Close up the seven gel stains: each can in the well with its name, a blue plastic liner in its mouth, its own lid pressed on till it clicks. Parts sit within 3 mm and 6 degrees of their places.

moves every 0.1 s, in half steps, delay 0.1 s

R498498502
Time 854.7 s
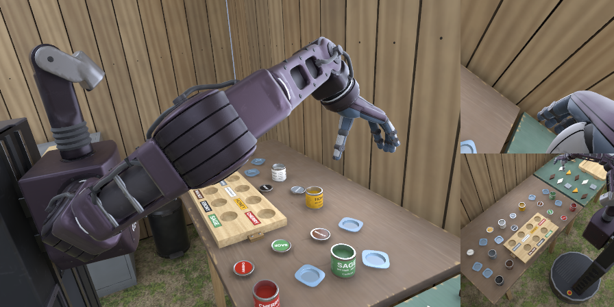C521 R554559388500600500597500524080t513490603i518589604m503590605r489590602l476588586e488525331

B500502501
B500508504
B501517508
B501527512
B502535515
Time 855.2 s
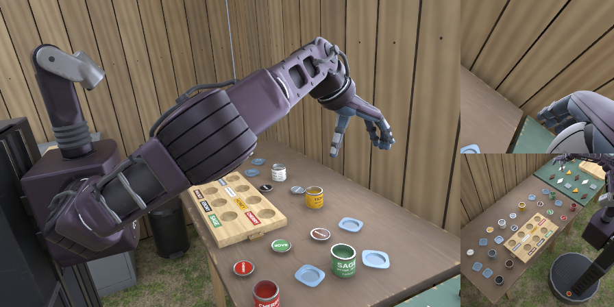C521 R553559396500600500597500525080t513490603i518589604m503590605r489590602l476588586e488525339

B501543519
B502549522
B501556525
B502562527
B501567530
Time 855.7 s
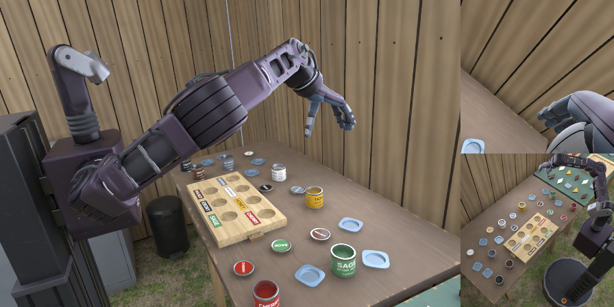C521 R547559434500600500594500533080t513490603i518589604m503590605r489590602l476588586e486525371

B502569531
B501573533
B502575533
B501576534
B502575533
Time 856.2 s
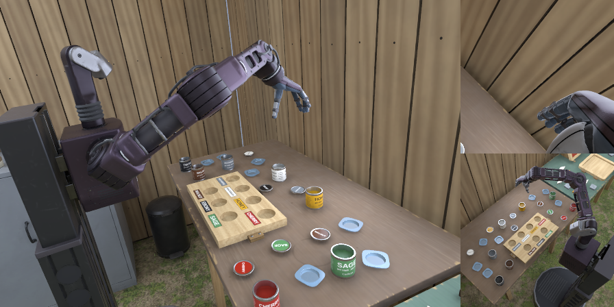C521 R534559481500600500590500543080t513490603i518589604m503590605r489590602l476588586e481525408

B501573533
B502572532
B501566530
B502562528
B501557526
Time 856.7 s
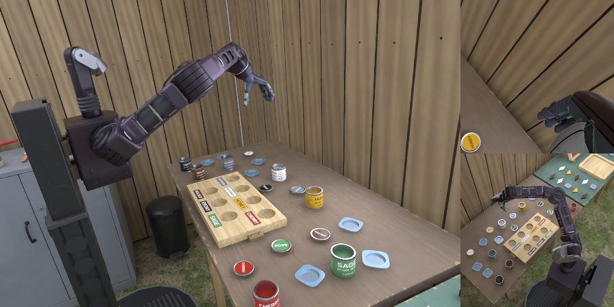C521 R514559531500600500585500553080t513490603i518589604m503590605r489590602l476588586e470525452

B502552523
B501544520
B501536516
B501528513
B501519508
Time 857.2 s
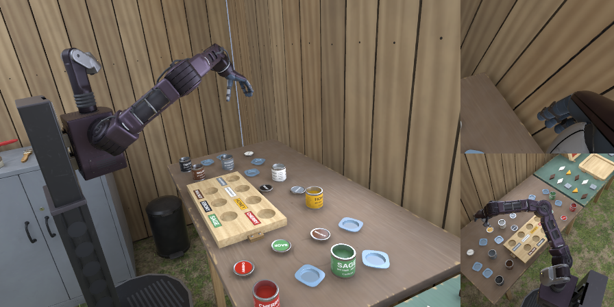C521 R497558564500600500581500559080t513490603i518589604m503590605r489590602l476588586e459525485

B501510505
hold
hold
hold
hold
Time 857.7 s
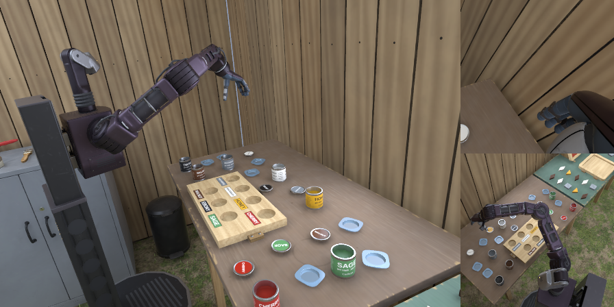C521 R496559566500600500580500560080t513490603i518589604m503590605r489590602l476588586e458525488

hold
hold
Ri499500500m500494500r500499500
Ri497500500m500472495r500483501l501493503
Ri496500500m501453477r501456489l503469505
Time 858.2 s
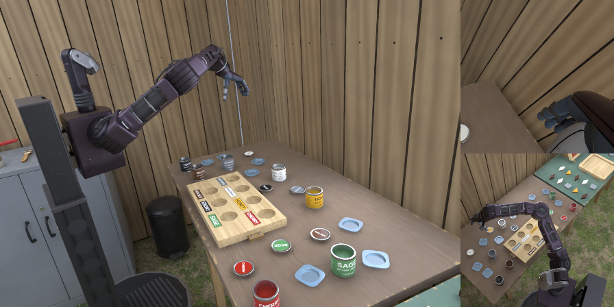C521 R496559567500600500580500560080t513490603i517589604m503580605r489586603l477586587e458525488

Ri496500500m502456463r502447464l506449489
Rm502475466r502463455l505454465
Rr501486467l504476460
Rm500498493r501499485l501496474
Rm500500495
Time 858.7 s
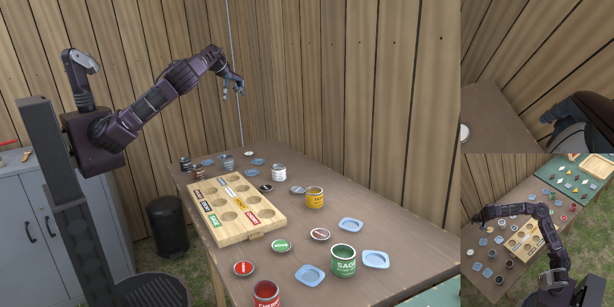C521 R496559567500600500580500560060t513489603i513588604m505537566r491533559l482532555e458525488

R496500499t500505501i500495501r500500497l500500498
R482512498500496500500t500511501l500500499
R464526497500492500500t500508501i500495501
R440548496500486500500t500506500i500499499
R424566492500480500500i500501499
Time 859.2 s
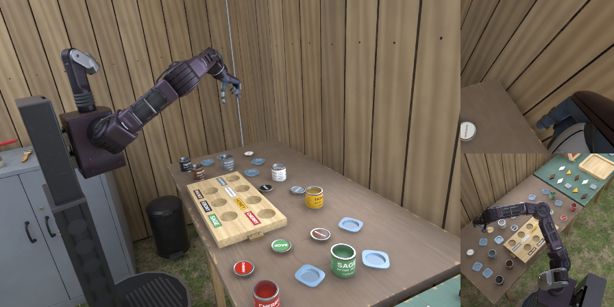C521 R490564566500600500577500564046t513499605i513578607m505537562r492533556l482533550e458527485

R428580493500482500500i500502498
R448584495500488500500e510524482
R471586500500494500500e511524494
R487586501t500502501i500502500e514528501
R496588501t500501500i500499500e516534503
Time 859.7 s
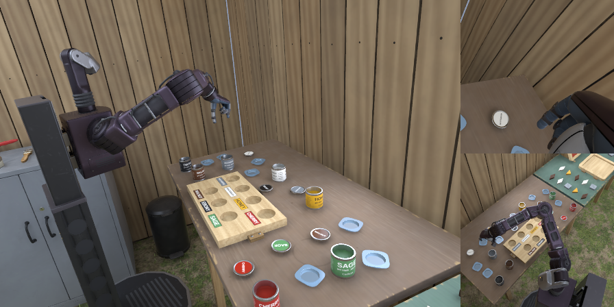C521 R479582565500600500571500571045t513500604i513580605m505537562r492533556l482533550e460531480

R498588500
R498586500t500499500
R498582502
R498584502
R498578502e512534511
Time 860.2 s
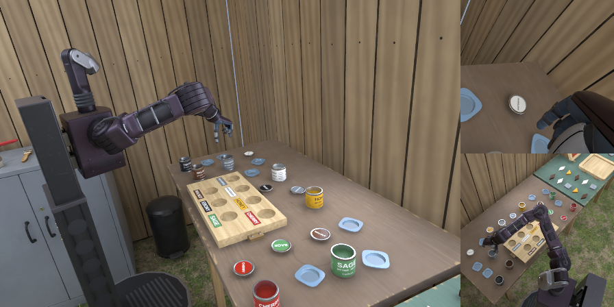C521 R479606565500600500571500571045t513500605i513578605m505537562r492533556l482533550e465543483

R498562500
R498542500
R498520500500500500500
hold
R498498502
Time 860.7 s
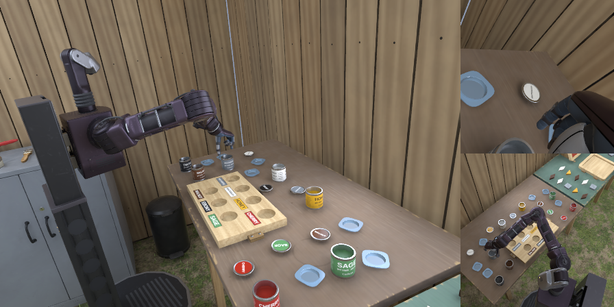C521 R479616565500600500571500571045t513500605i513578605m505537562r492533556l482533550e466548485

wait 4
R496498501
hold
hold
R498498500
hold
hold
R498512500
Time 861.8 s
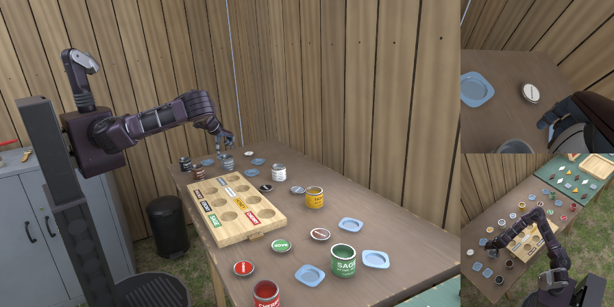C521 R479616565500600500571500571045t513500605i513578605m505537562r492533556l482533550e466548485

R498528498
R498540498
R498540498t500504500i500494500
R498534500
R498526500
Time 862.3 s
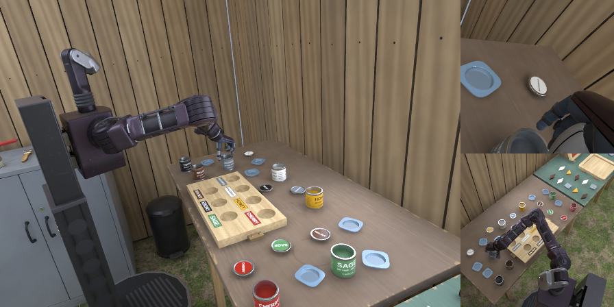C521 R479624564500600500571500571040t513503605i513574605m505537562r492533556l482533550e468553486

Rt500503500
Rt500503500i500495500
R496500499t500502500i499500500
Rt500503500i500495500
Rt500501500i500497500
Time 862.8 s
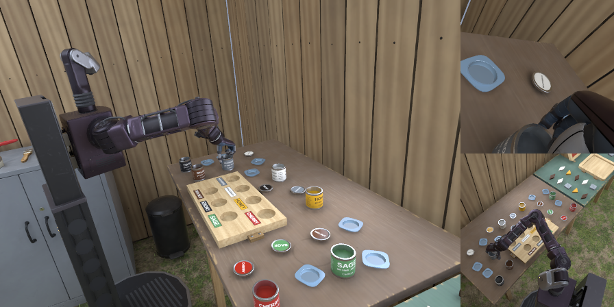C521 R479626564500600500571500571035t513506605i513571605m505537562r492533556l482533550e468554486

Rt500507500i500490500m500500499r500501498l500500499
R498498502t501513499i501486499m500500497r500500497l501500498
R498492500t501515499i501485498
R498480500t501517498i502485498m500500497r500500498l501500498
R501462486500498500500i501484498m500500497r500500498l501500498e494474478
R503446466500494500500r500500498e489470453
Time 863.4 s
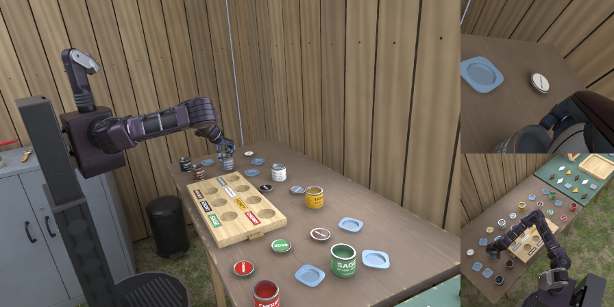C521 R479623563500600500570500571033t513507605i513568605m505537558r492534552l483533547e467552484

R505448438500492500500m500500497r500500498l500500498e485488415
R508468414500490500500e479510394
R511484396500486500500m500500498r500500498l500500498e470528379
R512494390500486500500m500500498r500500498e459540373
R510498392500486500500e451540384
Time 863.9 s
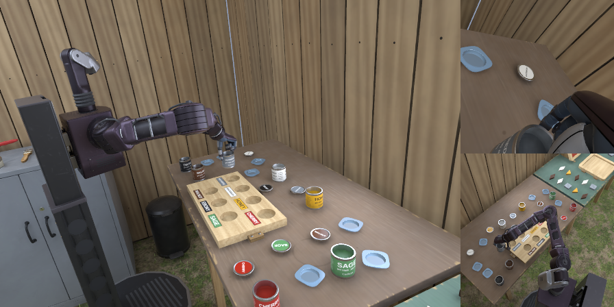C521 R482615542500600501563500577033t513507604i512569605m505537555r492533549l482533545e461555458

R510500400498488500500e447530401
R508502424498490500500t500516499i502484498m500501498r500501499l500501499
R504510450498492500500
R501510474
R502506490
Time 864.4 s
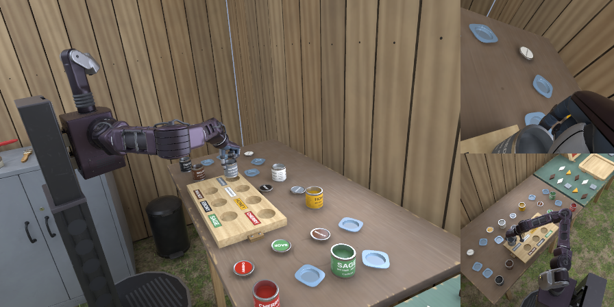C521 R484617525500600500557500582033t513507605i513569605m505538552r492534548l482534544e452560443

Rr500501499l500501499
hold
R498500502
hold
R500502502r499501500
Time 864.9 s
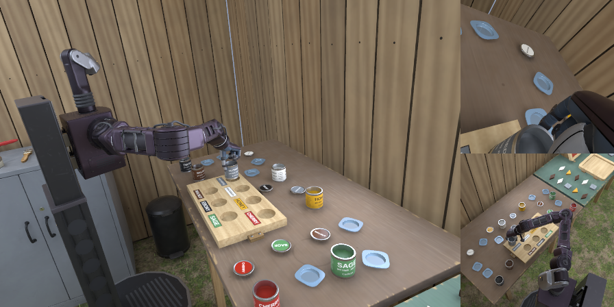C521 R484617524500600500557500582033t512507605i513569605m505538552r492535547l482535543e452561442

R499506504
R499512504
R500518502
R500522502
R498524502
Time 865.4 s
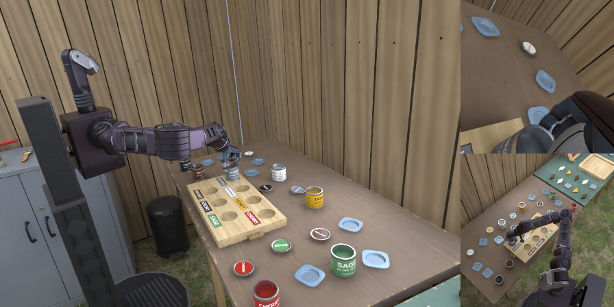C521 R484621524500600500557500582033t512507605i513569605m505538552r491536547l482535543e452561443

R496516501
hold
R498500500
hold
Rt502516499
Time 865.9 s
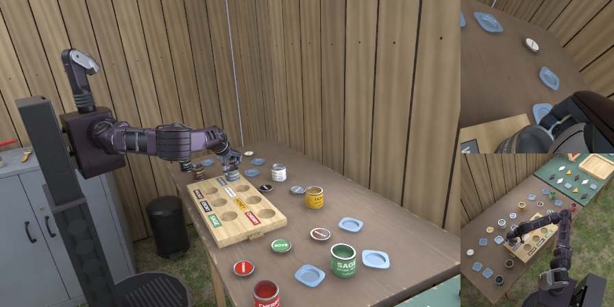C521 R484623524500600500557500582033t512507605i513569605m505538552r491536547l482535543e453562443

hold
Rt502512499i501488499
R498502502t500504500i500496500
R498504502t499499500i500501500
Rt499497500i500503500
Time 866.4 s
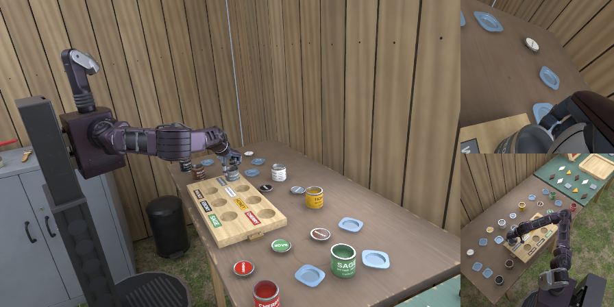C521 R484624524500600500557500582035t513506605i513570606m505538552r491536547l482535543e453562443

R500498502t499495500i500505500
R500486502t499493500i500509500m500499504r500500501l500500502
R498474502t500496500i500506500m500499505r500498505l500499503
R493458503500498500500r500499504l501498505
R488452508500496500500m500500505l500499503
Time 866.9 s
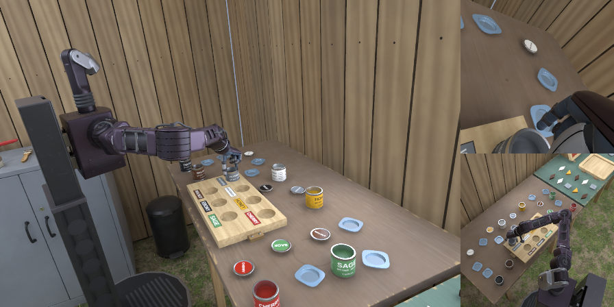C521 R484620525500600500557500582045t512500605i513578606m505537557r491534551l482534546e452561442

R470462518500490500500t500501500m500500505r500500502l500500502
R451480531500484500500l500500501
R428494544500476500500m500500503r500500502l501500501
R411498553500470500500r500500502l501500501
R402500557500466500500l500500501
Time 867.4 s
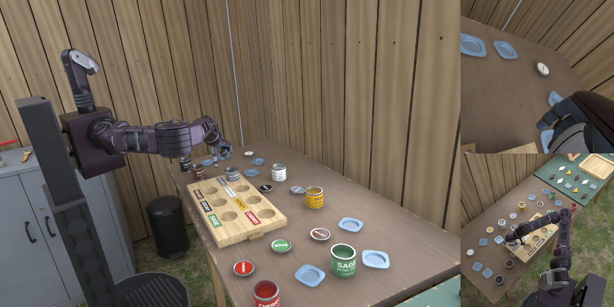C521 R471614532500600500543500590044t512500605i513578606m505537562r491534554l482533548e454559446

R402500557500466500500l500500501
R407500554500470502500r500500501e530480553
R416502550500472502500e529482557
R437508536500480500500l501500501e522488543
R461512523502486500500
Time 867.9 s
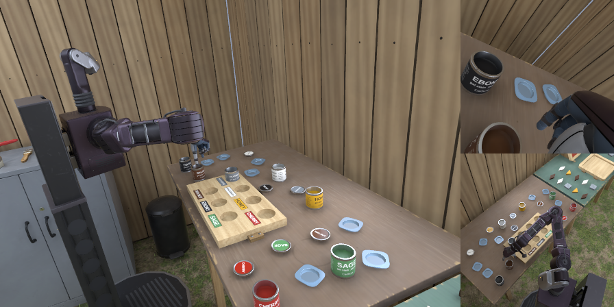C521 R450615545500600500520500598044t512500605i513578606m505537563r491534555l482533549e461555459

R482508510
R493504505
hold
hold
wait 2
R498512500
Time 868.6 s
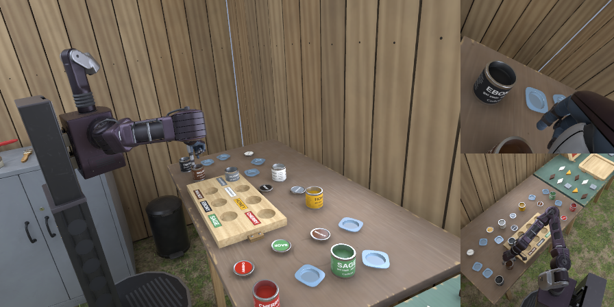C521 R448616546500600500517500599044t512500605i513578606m505537563r491534555l482533550e462556460

R498528500
R500538500
R500540502t500504500i500496500
R498534502
R498526502
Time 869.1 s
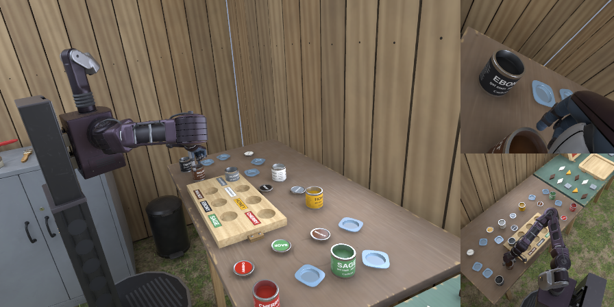C521 R448625546500600500517500599040t512503605i513575606m505537563r491534555l482533550e463560462

R498512500t500499500i500501500
R498504500t500504500i500496500m500500499l500500499
Rt500502500i500498500m500499500l500499500
R498500502t500503500i500497500m500500499
Rt501508500i501492500m500500498r500500498l500500499
Rt501514499i501486499m500500497l501500498
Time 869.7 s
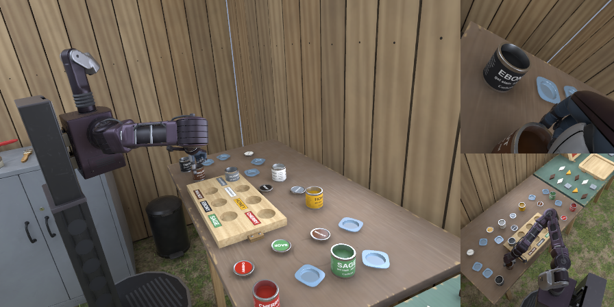C521 R448626546500600500517500599034t513507605i513571606m505537561r491534554l482533549e463561462

Rt501514499i501486499r500500498
R498498502t501515498i501485498m500500497r500500498l501500498
R500486500t501515498i501484498r500500498l501500498
R501470494m500500497r500500498
R510452473498504500500i501485498r500500498l500500498
R517444448498506500500
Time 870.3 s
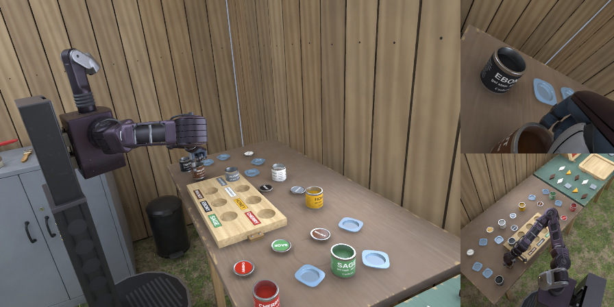C521 R449621544500600500518500598032t513508604i513570605m505537556r492534551l483533546e461559458

R527458420500510500500m500500498r500500498l500500498
R535478401500512500500
R539494390500512500500m500500498r500501498l500501498
R540498388500512500500
R537500391498512500500m500501498r500501498
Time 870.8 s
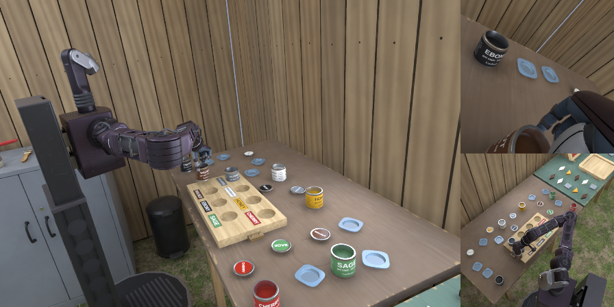C521 R457616520500600501527499596032t513508604i513569605m505537554r492535549l482534544e441567431

R533502401498512500500e405556437
R528508426498510500500
R518512453
R509510477
R503504495
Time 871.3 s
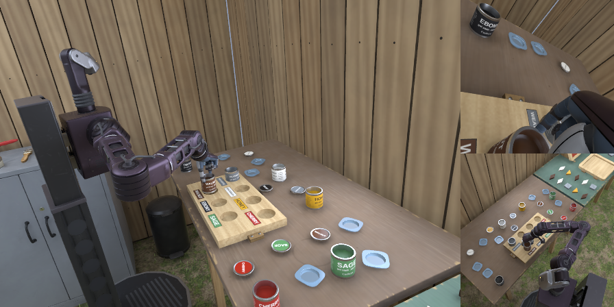C521 R463617503500600500533500594033t513508604i513569605m505538553r492535547l482534543e426576422

hold
hold
R500500502
R502500502
R503502505
R503504507
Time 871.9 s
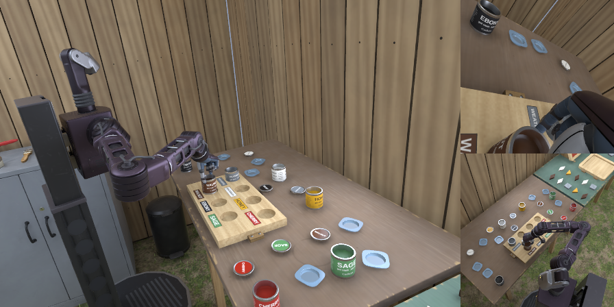C521 R463618503500600500533500594033t513508604i513569605m505538553r492535547l482534543e427575422

R503508505
R502510502
R500514502
R498518502
R498522502
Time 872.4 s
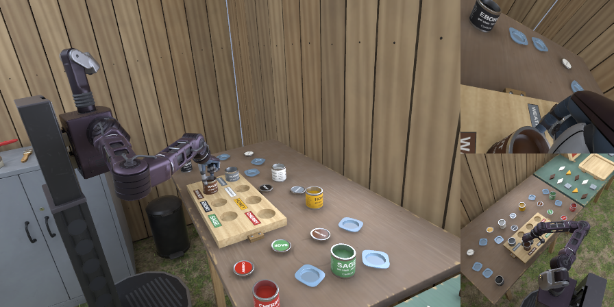C521 R464620503500600500533500594033t513508604i513569605m505538553r492535547l482534543e427575422

R500520502
R500512502
hold
hold
R500496500
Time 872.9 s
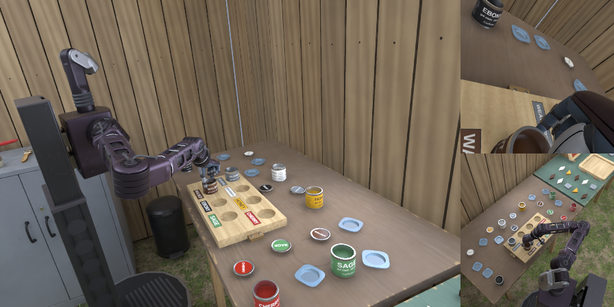C521 R464623504501600500533500594033t513507604i513568605m505538553r492535547l482534543e427575422

R500484500
R502476502
R499470504
R497478504
hold
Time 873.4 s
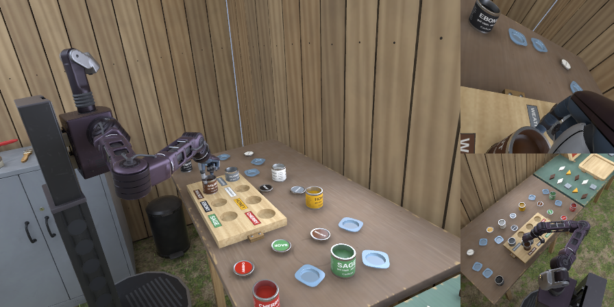C521 R464618503500600500533500594033t513507604i513569605m505538553r492535547l482534543e427575422

hold
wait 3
R501500504t500517499r500501499l500501500
hold
hold
hold
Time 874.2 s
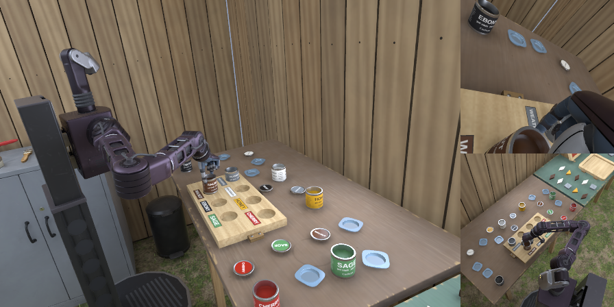C521 R464618504500600500533500594033t512508605i513569605m505538553r492536547l482535543e428574423

R500500502494502507500
R500502502489502514500
R500504502489500514500
R498504502
R498506500498500502500
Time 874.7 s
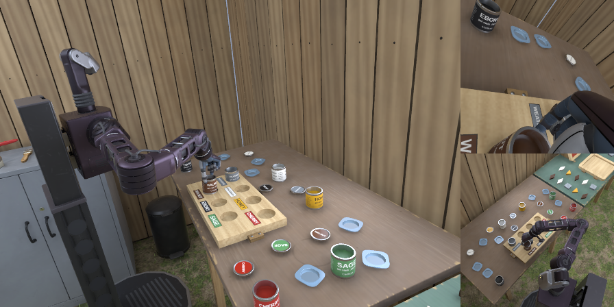C521 R464618504492600494533508594033t512508605i513569605m505538553r492536547l482535543e431572425

R496508499
R498512500
R498518502
R500522502t502515498
R498524502
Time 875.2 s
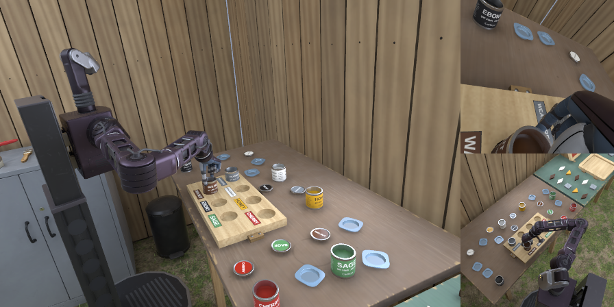C521 R464622503492600494533508594032t512509605i513570605m505538553r492536547l482535543e431572425

R498516500
hold
R500508502
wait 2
R500496502e498506500
R500484502e498506500
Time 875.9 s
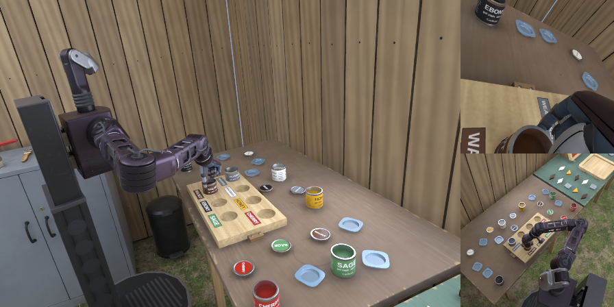C521 R463623503493600494533508594033t512507604i513568605m505538553r492536547l482535543e431572424

R500474502e498504500
R500470502e498504500
R500478502e498504500
hold
hold
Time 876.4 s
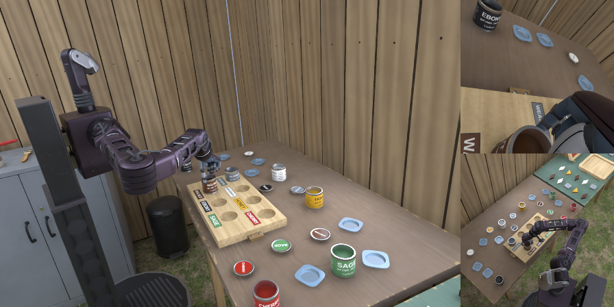C521 R464618503492600494533508594033t512508604i513569605m505538553r492536547l482535543e431573424

hold
hold
R498498502504500493500
R498498502509500486500
R498498502509500488500
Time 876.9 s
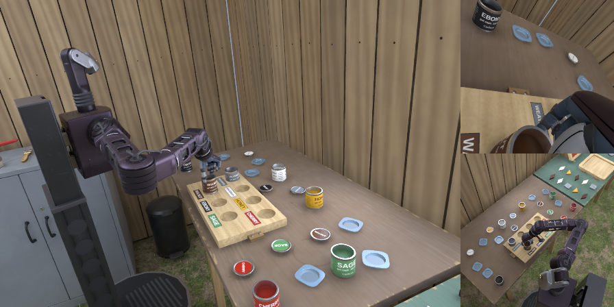C521 R464618503495600495534506594033t512508604i513569605m505538553r492536547l482535543e429574423

hold
R499502504
R499506504
R500512502
R498516502
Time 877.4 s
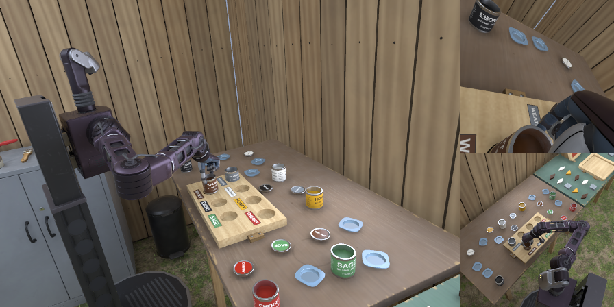C521 R464619504499600499534502594033t512508604i513569605m505538553r492536547l482535543e428575423

R498524502
R500528500
R504524501t501517499i500488499
hold
hold
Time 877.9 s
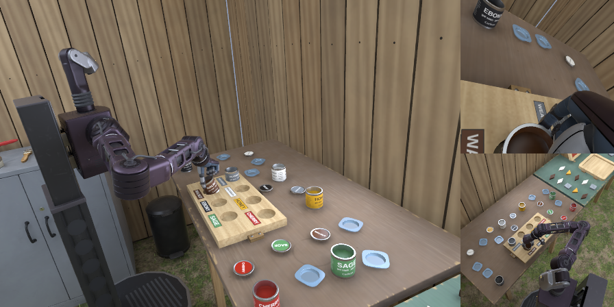C521 R463622503499600499534501594036t514504604i513568605m505538553r492536547l482535543e427575423

hold
R504496503
R504484503
R504474503
R502472502t499518498i501486499
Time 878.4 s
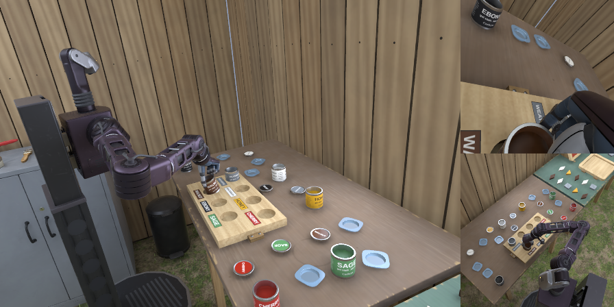C521 R464620503499600499534502594034t514507605i512570605m505538553r492536547l482535543e428575423

R498478502
hold
Rt500515498i502483498
hold
hold
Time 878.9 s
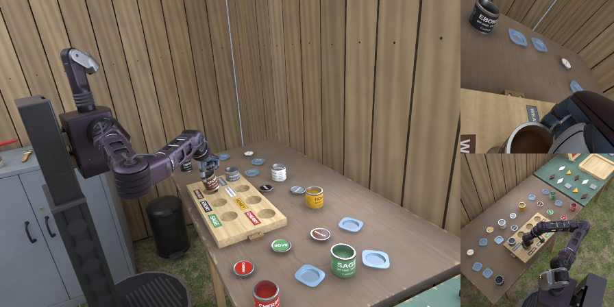C521 R464617503499600499534502594034t512508604i513571605m505538553r492536547l482535543e428574423

R501500504496500509500
R501500504492500519500
R504500503489500522500
R504500503491500523500
R502500502491500523500
